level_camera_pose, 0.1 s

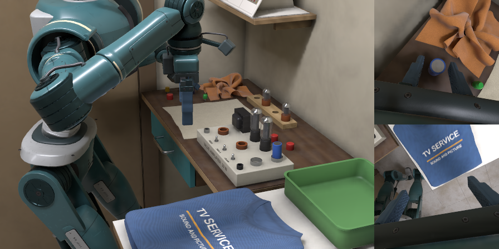R -6 448 1086, 0 100 1, 5 1 -100, 110. L 11 731 1994, 49 75 45, 68 0 -74, 46. Base. Camera 1567, 0 41 91, 100 1 0
R499612522500600501505501400110 L503683748549575545568500426046 B500500500

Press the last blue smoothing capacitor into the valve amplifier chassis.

L503683748549575545568500426006
